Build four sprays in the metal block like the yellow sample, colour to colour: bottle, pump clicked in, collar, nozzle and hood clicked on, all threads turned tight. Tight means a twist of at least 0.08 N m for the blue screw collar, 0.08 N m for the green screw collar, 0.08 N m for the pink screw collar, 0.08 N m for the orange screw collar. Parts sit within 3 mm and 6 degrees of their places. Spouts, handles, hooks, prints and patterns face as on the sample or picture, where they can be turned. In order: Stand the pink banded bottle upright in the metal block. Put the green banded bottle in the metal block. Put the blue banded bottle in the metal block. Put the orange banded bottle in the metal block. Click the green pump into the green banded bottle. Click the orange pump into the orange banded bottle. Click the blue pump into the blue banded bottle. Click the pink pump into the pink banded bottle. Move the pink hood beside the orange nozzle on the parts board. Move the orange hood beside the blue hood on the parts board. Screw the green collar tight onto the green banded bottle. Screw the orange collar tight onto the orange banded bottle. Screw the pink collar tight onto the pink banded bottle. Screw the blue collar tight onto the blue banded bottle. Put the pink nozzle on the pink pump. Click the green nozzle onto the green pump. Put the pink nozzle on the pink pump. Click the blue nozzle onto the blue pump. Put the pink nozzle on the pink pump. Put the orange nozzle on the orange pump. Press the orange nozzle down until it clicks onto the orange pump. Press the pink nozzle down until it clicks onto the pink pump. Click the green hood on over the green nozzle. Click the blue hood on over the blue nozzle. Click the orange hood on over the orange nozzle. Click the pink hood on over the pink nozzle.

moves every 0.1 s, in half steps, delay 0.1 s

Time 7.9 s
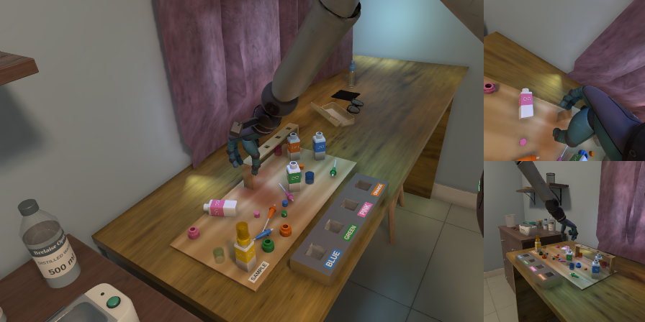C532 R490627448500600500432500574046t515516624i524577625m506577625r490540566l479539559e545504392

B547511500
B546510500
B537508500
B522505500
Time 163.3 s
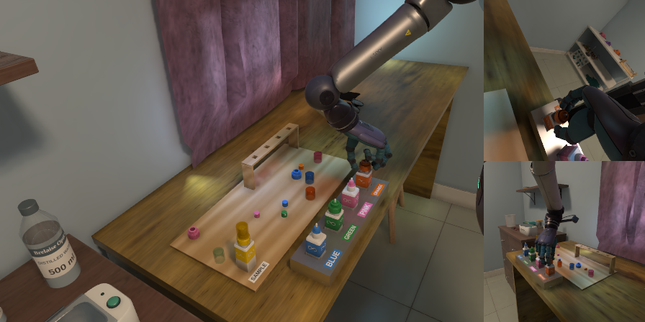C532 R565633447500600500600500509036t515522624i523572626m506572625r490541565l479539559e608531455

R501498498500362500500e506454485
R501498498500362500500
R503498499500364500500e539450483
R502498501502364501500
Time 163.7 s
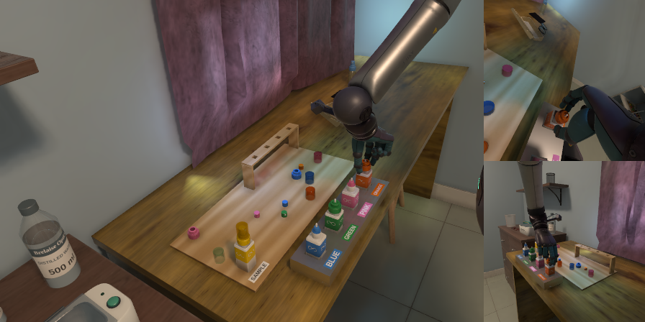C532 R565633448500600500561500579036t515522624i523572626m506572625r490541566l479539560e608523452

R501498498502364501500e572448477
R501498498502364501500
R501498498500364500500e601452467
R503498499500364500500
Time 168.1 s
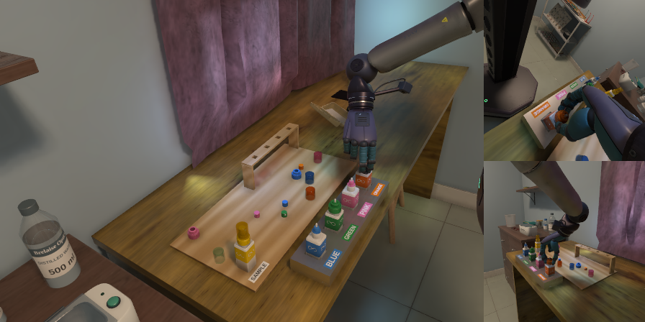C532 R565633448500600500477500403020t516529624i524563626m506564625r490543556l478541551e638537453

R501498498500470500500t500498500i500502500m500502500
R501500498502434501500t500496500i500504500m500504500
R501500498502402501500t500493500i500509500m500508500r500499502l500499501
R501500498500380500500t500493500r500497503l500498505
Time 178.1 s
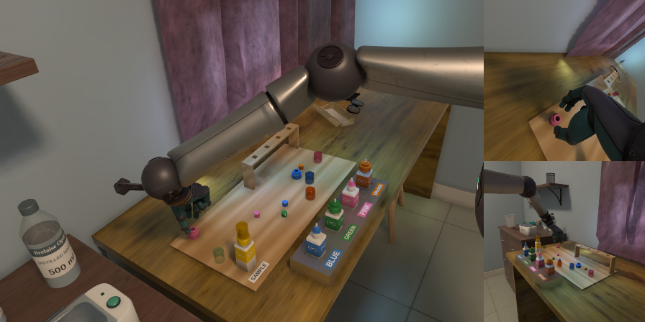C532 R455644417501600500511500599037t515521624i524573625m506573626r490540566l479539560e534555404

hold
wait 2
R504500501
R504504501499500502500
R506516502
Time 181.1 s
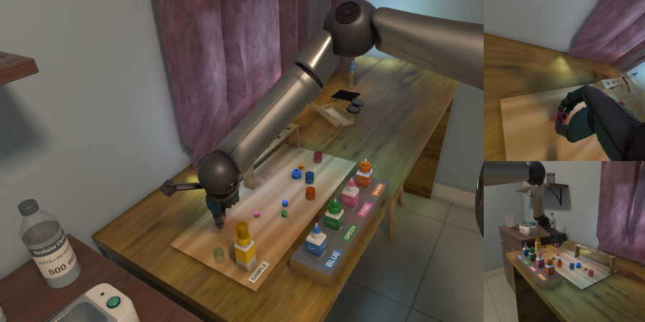C532 R476645421499600500484499599020t515528624i524563625m506563626r491539559l479539553e547540424

R674444517499434497500r499501499l500501499e641382573
R680442518499432497500e657386560
R679442519499430497500e671392546
R680440518498430499500i499495498r500501499l500501499e685396526
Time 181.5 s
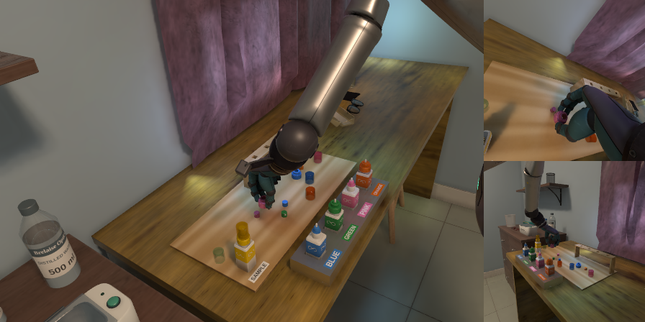C532 R504635425499600500449499586020t515528625i524562626m507562626r490541557l479541552e570519437

R678442519498432499500e699402508
R674442517498432499500e710410486
R658454513499440497500r500502499e698434473
R629478510501450498500e661466478
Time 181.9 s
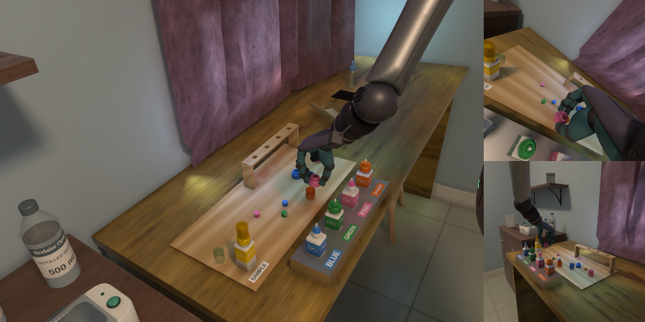C532 R534625428499600500419499558020t515528625i524562625m507562626r490541556l478541551e604502440

R588498507500466500500e612496488
R547506506e561506498
R518504503498492499500e527506502
Re506502500
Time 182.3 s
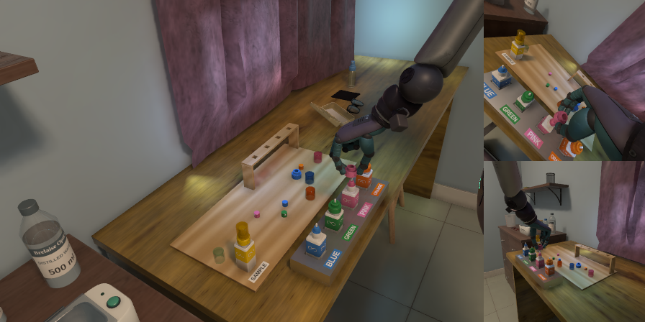C532 R552623429500600500407500537020t515528625i524562625m507562626r490543556l478542551e626498437

R500500500
hold
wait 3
R501500498
R499500497
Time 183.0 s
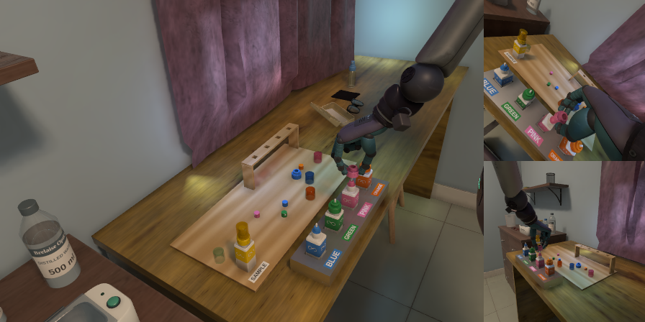C532 R552623430500600499407500536020t515528625i524562625m507562626r490543556l478542551e627499437

hold
hold
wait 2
R501502498502500501500t501515496m499491496
R501506498
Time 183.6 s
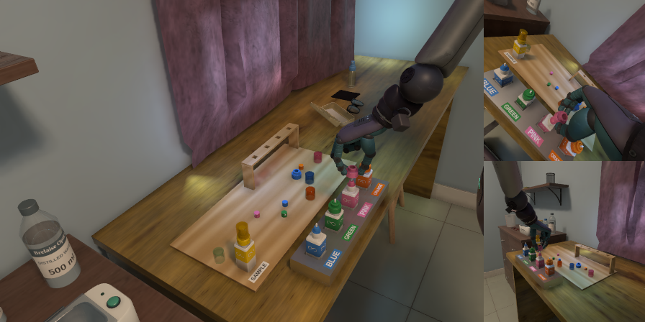C532 R552623429500600499407500536020t515528625i524562625m507562626r490543556l478542551e627499437

R501514496
R501524498
R501532498
R501536498
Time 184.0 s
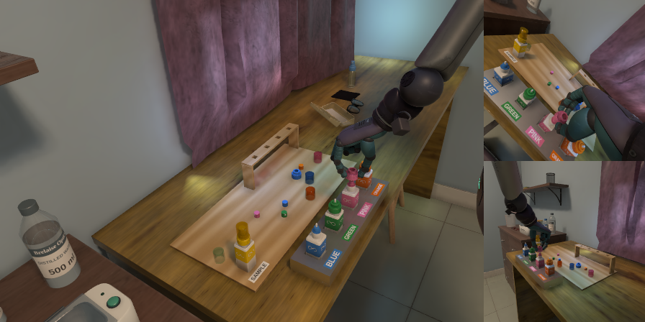C532 R552625429500600500407500536020t515528624i524562625m506562625r490543556l478542551e626501439

R503534499
R501524498
R501514498500502500500
R501506498500508500500
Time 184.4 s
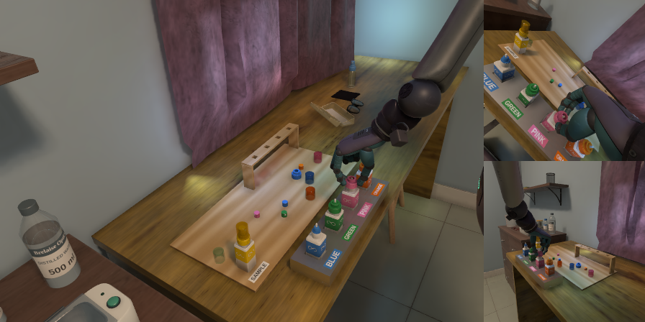C532 R552631429500600500407500536020t515528624i524563625m506562625r490543556l478542551e626508444

R503502499500522500500
R500502500500552500500e467518513
R500502500500584500500
R501504498501610498500e415550531
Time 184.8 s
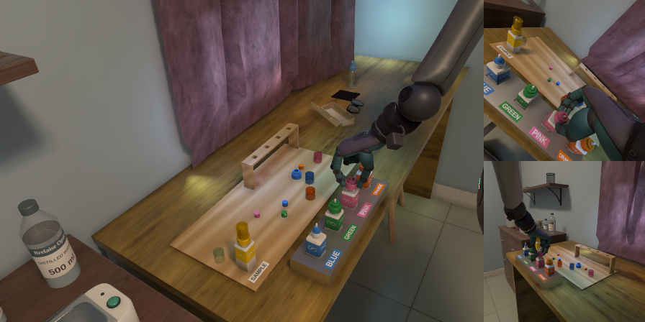C532 R552631429500600500412500547019t515528624i524562625m506562625r490543556l478542551e624510445

R503504499501626498500
R503504497501636498500e388576529
R503502497501640498500
R504502495501640498500e405580516
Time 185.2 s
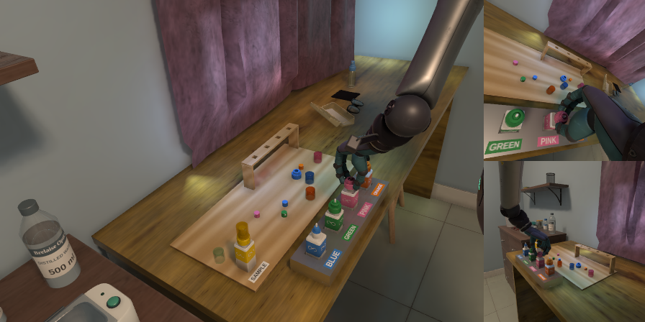C532 R551632430499600499462500593019t514527624i524562625m506562625r490543556l478542551e609518450

R504504495501640498500
R502504494501638498500
R501502496499640497500e464568509
R501502496499640497500
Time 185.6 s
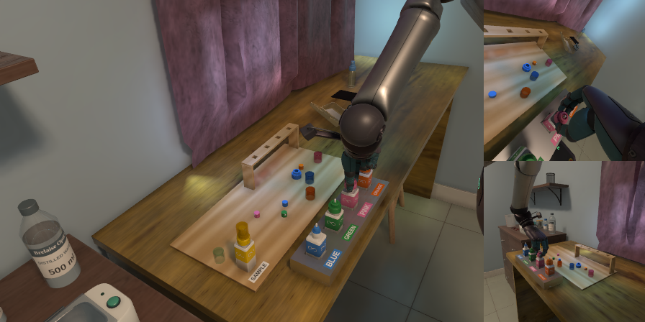C532 R552632429499600500542500591019t514528624i524562625m506562625r490543556l478542551e595530452

R501502496499640497500e486530503
R500502496500640500500
R500502496500640500500
R500502496500640500500
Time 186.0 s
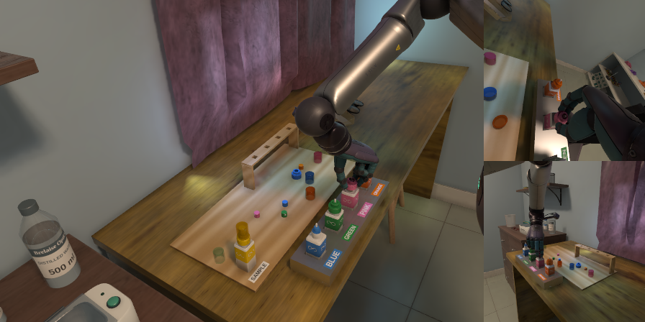C532 R552632429500600500595500532019t514528624i524562625m506562625r490543556l478542551e593537453

R501502498500640500500
R501504498500640500500e579530518
R501502498499640502500
R501502498499640502500e615532513
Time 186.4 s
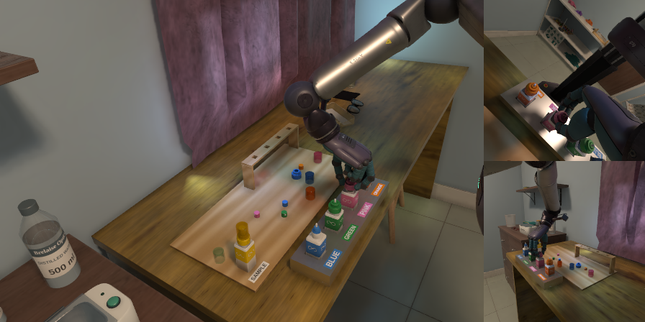C532 R552632429500600501588500452019t515528624i524562625m506562625r490543556l478542551e601540456

R501502498497638501500
R501502498497632501500e621518498
R501502498497620501500
R499502497500590500500
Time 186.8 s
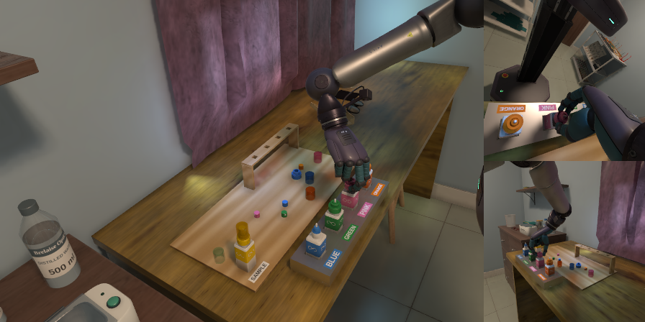C532 R552632429500600500527500404019t515528624i524562625m506562625r490543556l478542551e620544457

R501502498500556500500t501511497i499497499m500493497
R499502497500522500500t500504499i500499500m500498499
R501502498499492502500t500499500i500501500m500501500
R501502498499454502500t500497500i500503500m500503500
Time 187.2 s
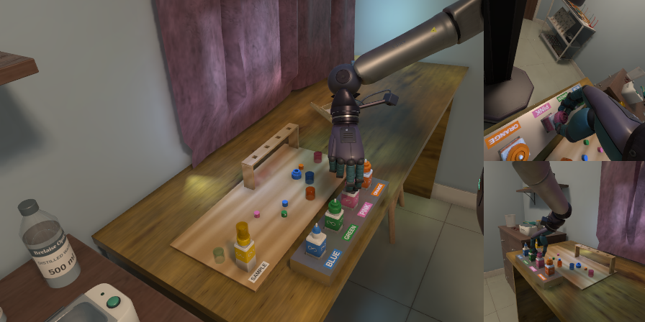C532 R552632429500600500487500401020t515527624i524562625m506562625r490543556l478542551e631543456

R500502500500420500500t500495500i500505500m500505500e431518511
R500500500500392500500t500494500i500509500m500510500r500498504l500500503
R501498498500376500500t500496500r500499504l500499503
R501498498500368500500t500499500i500504500m500505500r500498507l501498506
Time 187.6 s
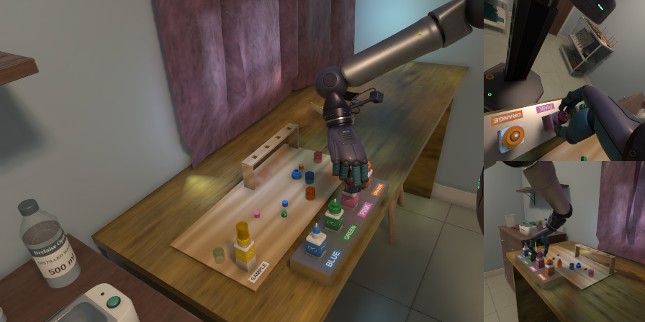C532 R552633429500600500525500403030t515522624i524568625m506567625r490543556l478541551e622546457

R501498498501366498500l500499504
R500498500501366498500r500500504l500500503
R501498498501364498500r500500502l500500502e418476485
R500496500502364501500r500500502
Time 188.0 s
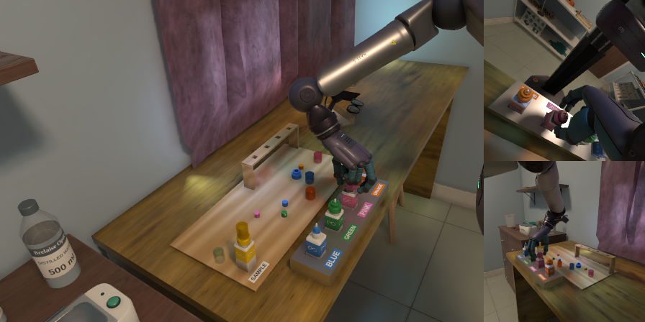C532 R552633429500600499586500449036t515521624i524572625m506572625r490541563l478540557e603543457

R501496498502364501500e446472483
R503498499502366501500m500500501r500500502l500500501
R503498499501366498500r500499501
R503500499501366498500e486454486
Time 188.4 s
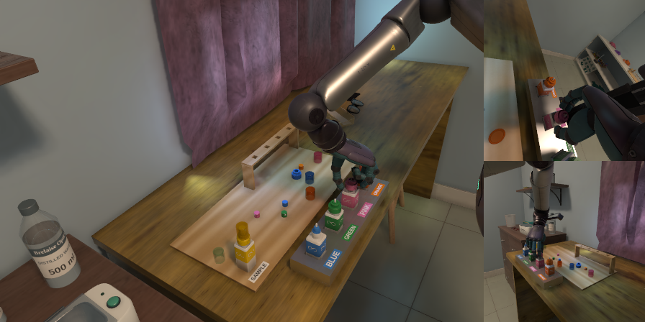C532 R552632429499600500596501527036t515521624i524572625m506572625r490541565l478540558e594538454

R501498498501366498500l501499501
R501498498500366500500e523450492
R502498501500366500500
R503498499500366500500e559442493
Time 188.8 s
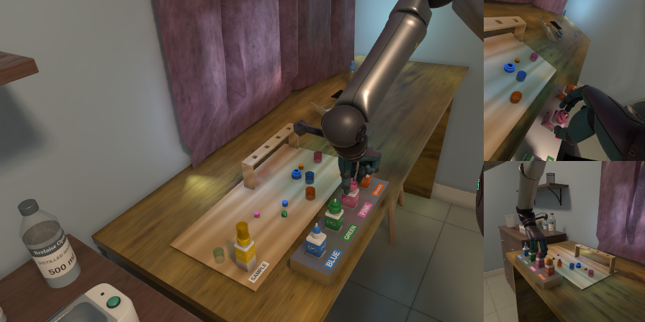C532 R552633429500600500548500588036t515521624i524572625m506573626r490540566l479539560e593530452

R503498499502366501500
R501498498501366503500e595436488
R503498499499366502500
R503498499499374502500e610442477
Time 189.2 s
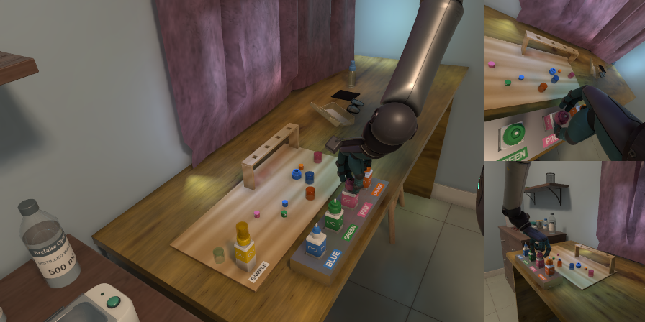C532 R552633429500600500471500596036t515521624i524572625m506573626r490540566l479539560e604519450

R504498500500386500500
R504498500500414500500
R504498501500446500500t500506500i500496501m500494500
R502500501499474502500
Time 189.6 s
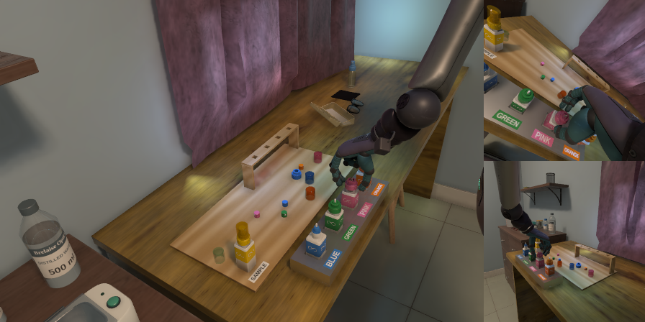C532 R552632429501600500417500555036t515521624i524572625m506573626r490540566l479539560e619510446

R502500501499492502500i500495500m500494500
Rt500505500i500493500m500494500
Rt500504500i500493500m500494500
R500498500t500502500i500494500m500494500
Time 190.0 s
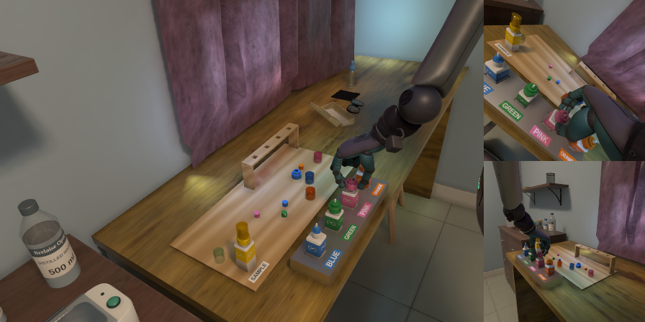C532 R552632429500600500411500545024t515527625i524566626m506566626r490540566l479539560e622509445

Rt501504499i499498499m500498499
Rt501510497i499497498m500497497r500501498l500501498
Rt501517495i499495497m500495496r500500497l500500497
R501500498500504500500i499493498m500494497l501500497
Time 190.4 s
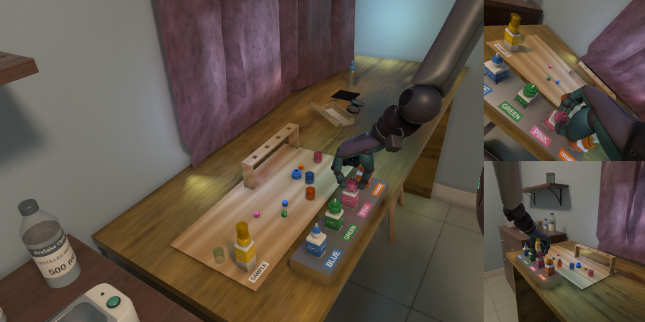C532 R552632429500600500411500546021t515527625i524564626m506564626r490540566l479539559e622509445

R501500498500512500500i499492498m500493498r500500497l501500497
R501498498500534500500r500500497e481514510
R501498498500566500500l500500498
R501498498500596500500m500492497r500500497l500500498
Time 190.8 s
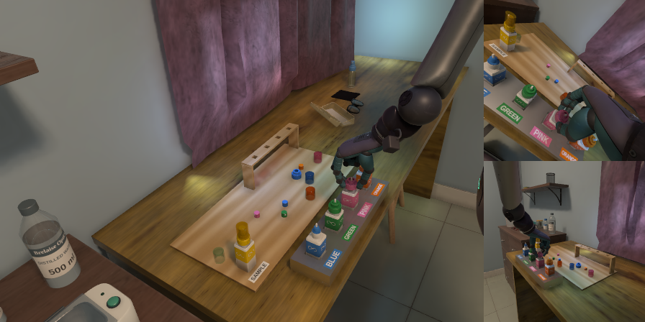C532 R552632429500600500415500552020t514529624i524564625m506564625r491540562l479539556e621510446

R501500498500618500500e404556526
R501500498501628498500t503514496r500500497l500501498
R503500499501634498500e398574518
R503500497501636498500
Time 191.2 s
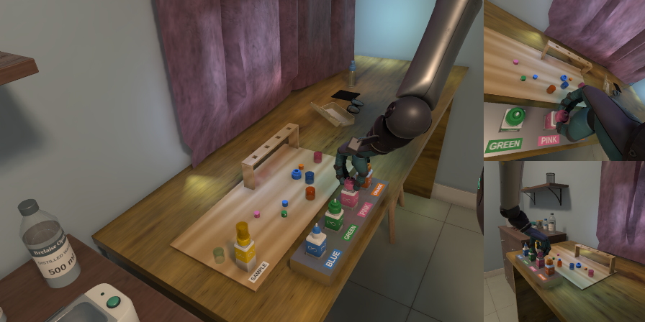C532 R552632429499600499462500592020t514529624i524563625m506564626r491540559l479540553e608518450

R504500495501636498500r499501499l500501499e425574509
R501500496501636498500
R501500496501636498500e462566509
R501500498501636498500t503514496r500501499l500501499
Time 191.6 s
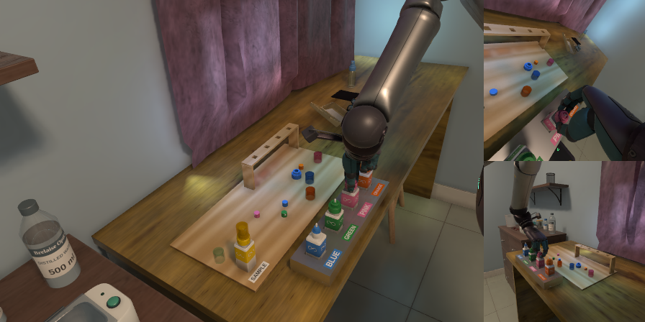C532 R552633429499600500539500592020t514529624i524563625m506564626r490540557l479541552e595529452

R501500498499636497500e499556513
R501498498498634499500
R501500498500634500500r500502499
R501500498500634500500e543540517
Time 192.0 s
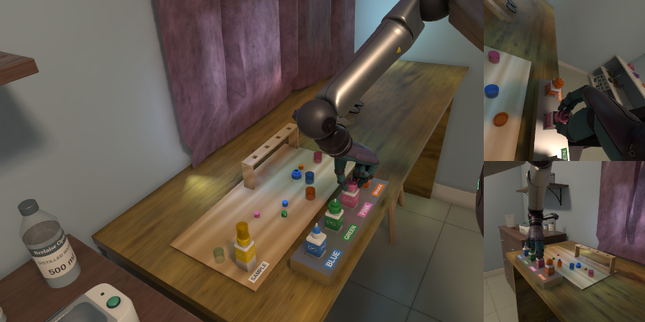C532 R552633429500600500594500535020t515529624i524563625m506564625r490541556l478542551e593539454

R501500498500634500500
R502500501500634500500
R502500501500634500500e589524514
R502500501499636502500
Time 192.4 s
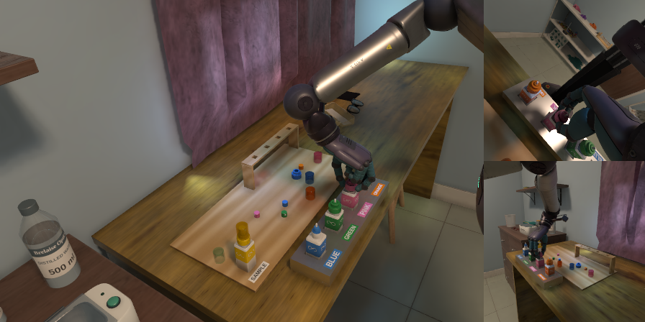C532 R552633429500600500591500458020t515529624i524563625m506564625r490543556l478542551e602544457

R503498499499636502500
R503498499500630500500e615506498
R501498498500622500500
R501498498499600502500
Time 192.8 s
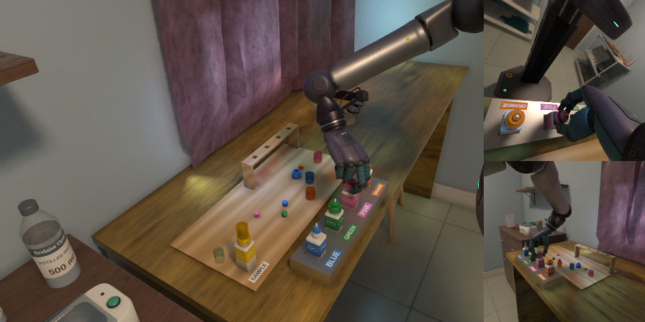C532 R552633429500600500533500406020t515529624i524563625m506564625r490543556l478542551e620547458

R501498498499570502500
Rt502507499i499496499m500496499
R501500498500504500500t500499500i500499500m500499500
R501500498502470501500t500498500i500502500m500502500
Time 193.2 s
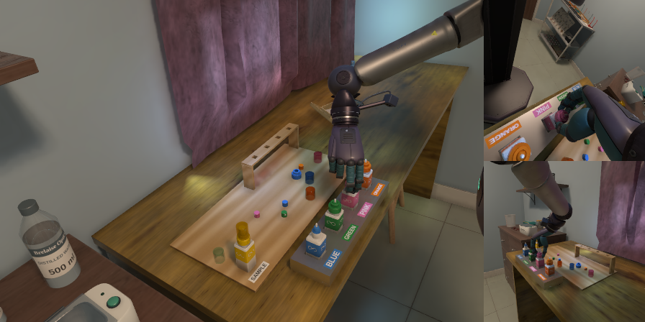C532 R552633429500600500486500401020t515529624i524564625m506564625r490543556l478542551e632546456

R501500498502436501500t500496500i500504500m500504500
R501498498500404500500t500494500i500509500m500509500r500499502l500499501e416512512
R501498498500382500500t500494500r500497503l500500503
R501498498500370500500t500497500i499505500m500505500r500498506l500499504
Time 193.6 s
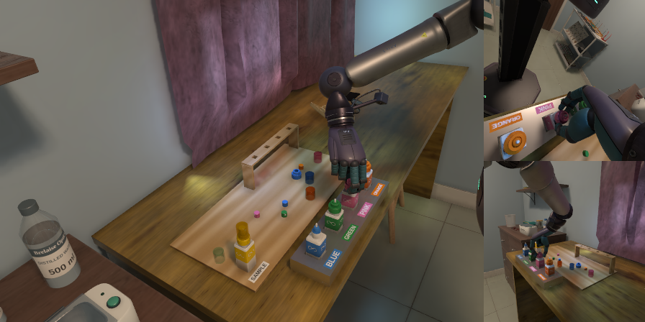C532 R552633429500600500515500401028t515524624i524568626m506568626r490543556l478542551e625547457

R501500498500366500500i499501500m500501500r500499504l501497504
R501500498501364498500r500500503l501498505
R501498498501364498500r500500502e408482487
R503498499503364499500r500500502
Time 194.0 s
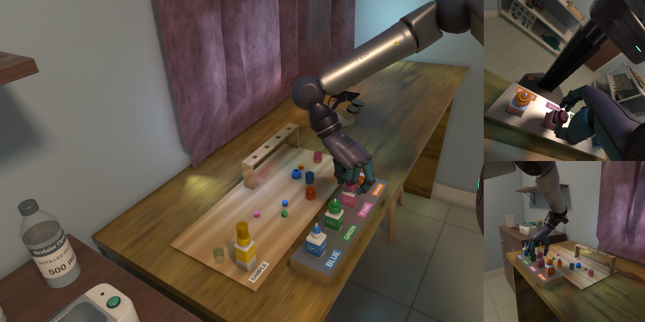C532 R552633429499600499580500440036t515521624i524573626m506573626r490540561l479539556e606545457

R503498499501364498500r500500502l500500502
R503498499501366498500r500500502e454466486
R501498498500366500500r500500502
R501498498500366500500r500500502
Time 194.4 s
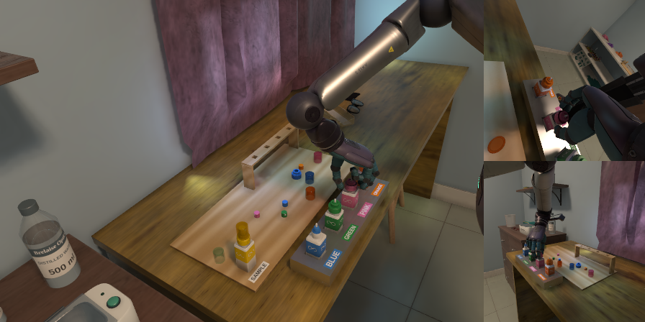C532 R552633429500600500599500516036t515521624i524572626m506573626r490540564l479539559e595541455

R501498498502366501500e497452490
R501498498502366501500
R503498499500366500500
R503498499500366500500e545438490
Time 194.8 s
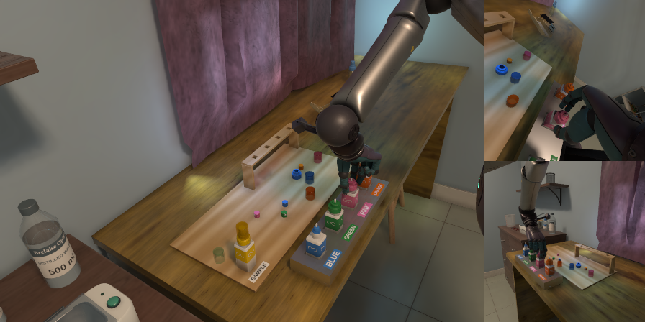C532 R552633429500600500557500582036t515521624i524572626m506573626r490540566l479539560e593533453

R503498499500366500500e565438489
R503498499502366501500
R503498499502364501500e601434484
R503498497500368500500
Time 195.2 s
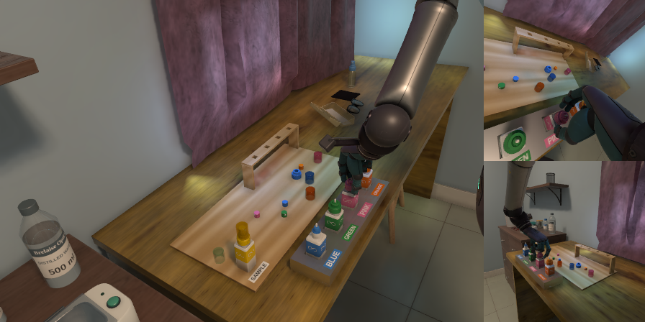C532 R552633429500600500481500598036t515521624i524572626m506573626r490540566l479539560e603522451

R503498497499378502500
R504498500499400502500e586460478
R504500500499432502500
R504500501500462500500t500505500i500494500m500494500
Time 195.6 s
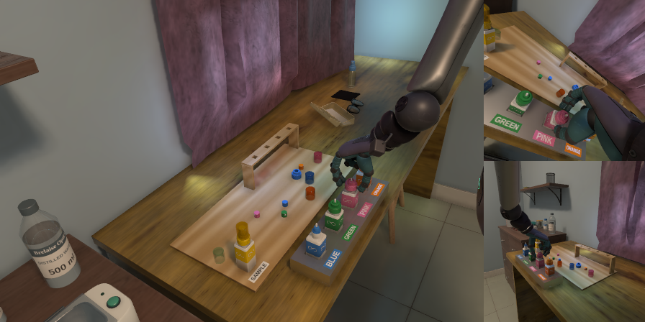C532 R552633429500600500420500561036t515521624i524572626m506573626r490540566l479539560e619511447

hold
R499498502t500505500i500494500m500494500
Rt500504500i500494500m500494500
Rt500504500i500494500m500494500
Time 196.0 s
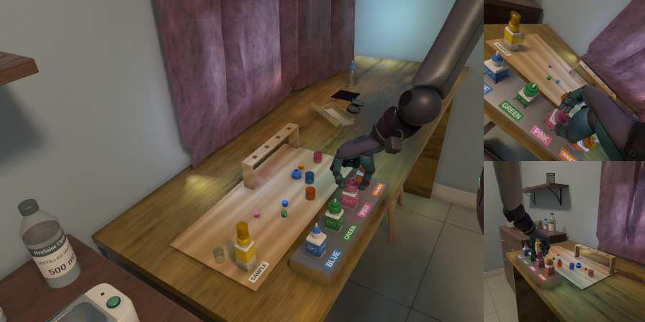C532 R552633429501600500411500546026t515526624i524567626m506567626r490540566l479539560e622510446

Rt500499500i500493500m500494500
Rt500504499i500498499m500498499
Rt501511497i499496498m500497497r500500498l500500498
Rt501518495i499496498m500496497r500500497l501500497
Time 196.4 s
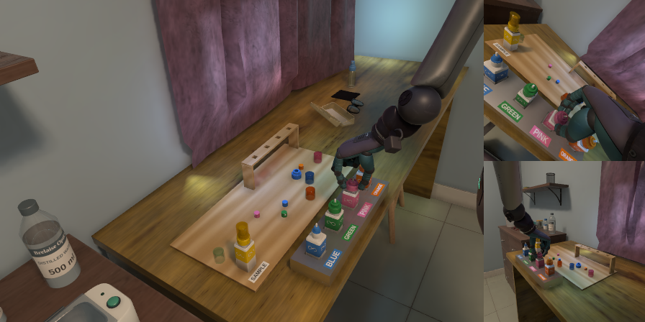C532 R552633429500600500411500546023t515525625i524562626m506562626r490540566l479539560e622510446

R501500498500506500500t501518495i499494498m500494497
R501500498500514500500i499492497m499492497r500500497l501501497
R501500498499538502500i499491497r500500497e479516509
R501498498499568502500l500500498e457530517
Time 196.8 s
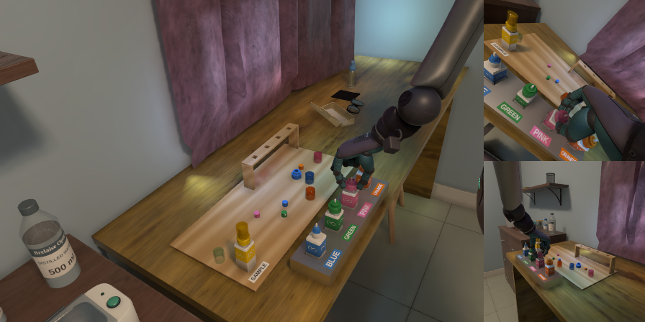C532 R552633429500600500413500549020t515528624i524564626m506564625r490540563l479539556e622510446

R501498498500598500500t502515496m500492497r500500497l500500498
R501498498501618498500e404558526
R501500498501628498500t504515496i498492498r500501497l500501498
R503500497501634498500e402576519
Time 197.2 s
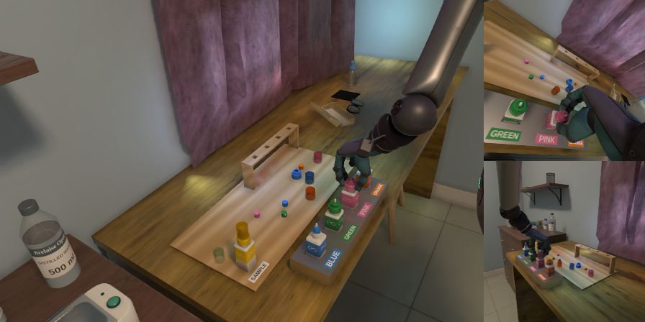C532 R552633429499600499447500585020t513528624i525563625m506563625r491540559l479540554e612516449

R503500497501636498500
R503500497501636498500r499501498l500501498e428574508
R501500496501636498500
R501500496501636498500e467566508
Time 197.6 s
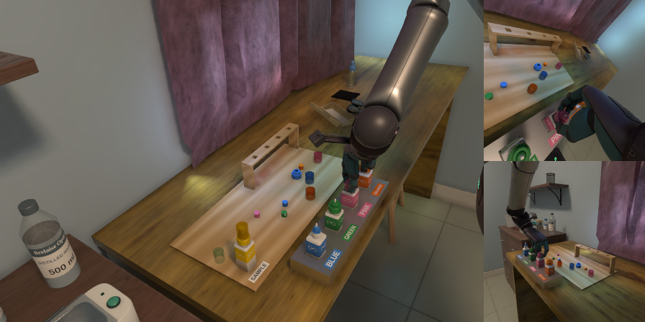C532 R552633429499600500523501597020t515528624i524563626m506563625r490541557l479541552e597528452

R501498498501636498500
R501500498499636497500r500502500e490530504
R501500498498634499500
R500500500500634500500
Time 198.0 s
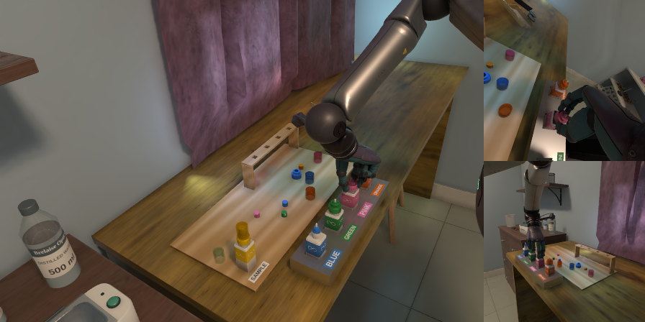C532 R552633429500600500586500551020t515528624i524563626m506563625r490542556l478542551e593538454

R500498500500634500500
R500498500500634500500
R503498499500636500500
R503500499500636500500
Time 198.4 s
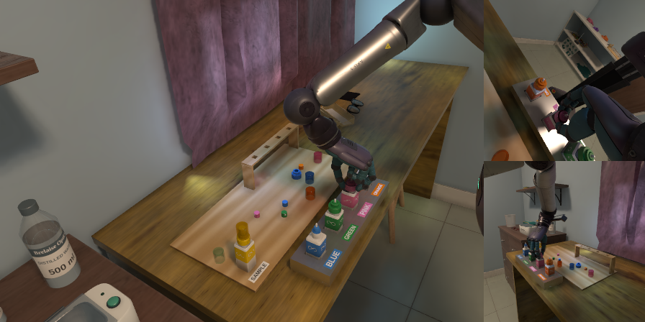C532 R552633429500600500597500474020t515528624i524563626m506563625r490543556l478542551e598541455

R503500499499634502500e603526513
R500500500499634502500e619534509
R503500499499630502500
R501498498499622502500
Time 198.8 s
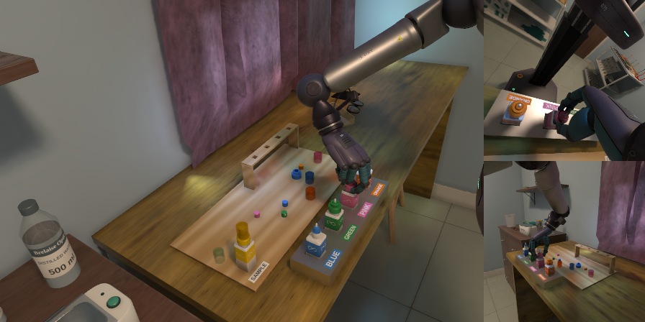C532 R552633429500600501548500412020t514528624i524563625m506563625r490543556l478542551e614544457

R501498498499598502500
R501498498500566500500t507516496
R501498498500536500500
Rt510516496
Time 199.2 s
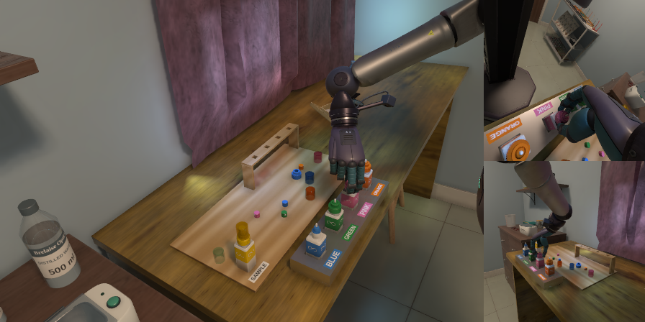C532 R552633429500600500489500401019t510529624i524562625m506564625r490543556l478542551e631545456

R498498499499506502500
Rt511516496
hold
Rt512516496i497492497
